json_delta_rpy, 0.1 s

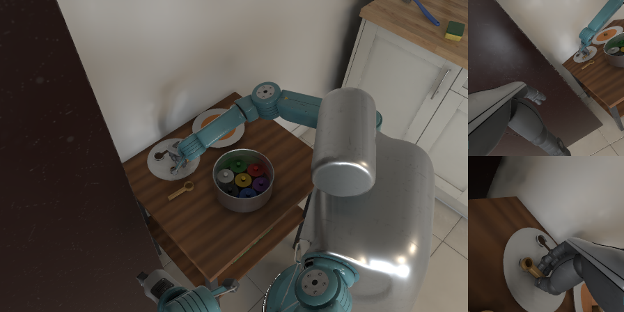R 658 -164 20, -4 -11 -99, 89 -46 1, 11, tips 15 32 124, 24 58 126, 7 59 125. L 386 360 338, 0 0 -100, -94 34 0, 96, tips 15 12 123, 21 -106 124, 4 -106 125. Base. Camera 184 527 1116, 22 -57 -79, -93 -36 0

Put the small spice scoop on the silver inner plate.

{"right": {"position": {"x": -0.1, "y": 0.0, "z": 3.8}, "grip": 0.20, "thumb": {"thumb_x": 0.0, "thumb_y": -3.7, "thumb_z": 0.0}, "index": {"index_x": -0.5, "index_y": 4.3, "index_z": -0.1}, "middle": {"middle_x": 0.0, "middle_y": 3.8, "middle_z": 0.0}}}
